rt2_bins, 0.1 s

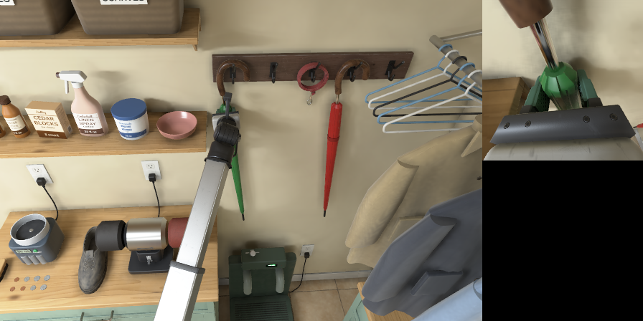R 1064 -345 568, 97 -3 -23, 0 -99 11, 46. Camera 31 -322 1303, 72 -6 -69, -6 -100 2

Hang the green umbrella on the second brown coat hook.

0 121 128 136 128 128 128 158
